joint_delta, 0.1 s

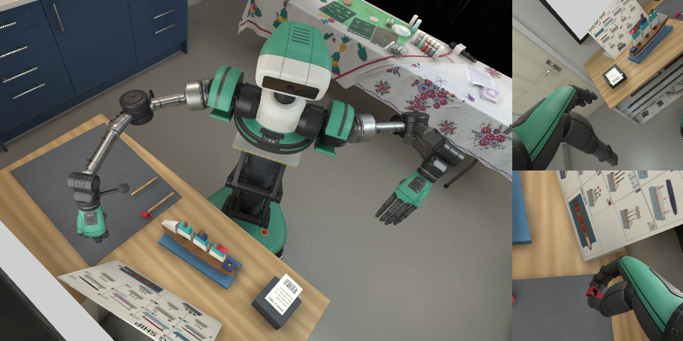R joints 73 64 -61 74 84 -72 -22, 557 -436 107, -23 -15 -96, 86 43 -27, 12, tips 15 31 125, 24 59 125, 6 58 126, -10 42 56, -22 42 51. L joints 92 118 -50 120 124 -84 -18, 297 412 364, 0 0 -100, -87 49 1, 96, tips 15 12 123, 21 -106 124, 4 -106 125, -13 -107 122, -28 -104 102. Torso joints 244. Base. Camera 894 -8 1146, -59 -1 -81, -25 95 17

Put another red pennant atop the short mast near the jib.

R517475503492519445417488t502516495i499493498m499492496r500500500l500500500 B500500500
